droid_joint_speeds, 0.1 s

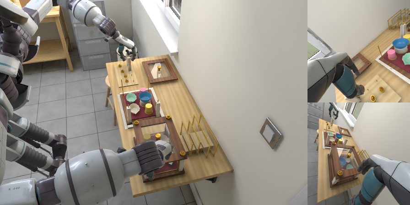R joints 115 88 -91 97 114 -61 -43, 628 -559 237, 0 -1 -100, 71 71 0, 90, tips 21 3 153, 34 113 154, 9 113 155. L joints 136 72 -123 122 60 -47 50, 657 310 173, 0 -1 -100, -98 22 0, 20, tips 21 -30 153, 22 -87 154, 9 -54 93. Torso joints 459. Base. Camera 479 -1037 1067, 19 69 -70, 97 -25 1

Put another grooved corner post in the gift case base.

[0.07, -0.01, -0.09, 0.01, -0.01, 0.01, 0.01, 0.24, 0.000, 0.000, 0.000, 0.000, 0.000, 0.000, 0.000, 0.000, 0.000, -0.41, 0.26, 0.41, -0.20, -0.10, -0.21, 0.11, 0.83, 0.000, 0.000, 0.000, 0.000, 0.000, 0.000, 0.000, 0.000, 0.000, 0.005, 0.000, 0.000, 0.00]
